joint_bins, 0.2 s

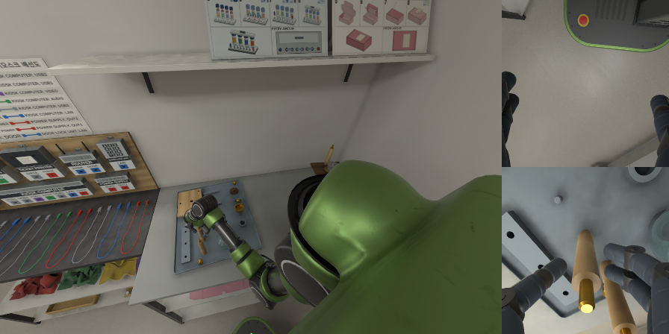R joints 1 6 108 20 -80 150, 545 -190 855, -1 0 -100, -85 -52 1, 36, tips 0 -27 145, 12 26 147, -12 26 146. L joints -1 -55 130 0 -108 0, 74 221 742, 12 0 -99, -99 0 -12, 126, tips 0 75 145, 12 -74 147, -12 -74 147. Torso joints 601. Base. Head -47 41. Camera 89 -62 1616, 52 -55 -65, -73 -68 0

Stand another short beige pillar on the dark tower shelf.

128 128 128 128 128 128 64 128 131 128 128 125 128 128 125 128 128 128 128 128 128 128 255 128 128 128 128 128 128 128 128 128 128 128 128 128 128 128
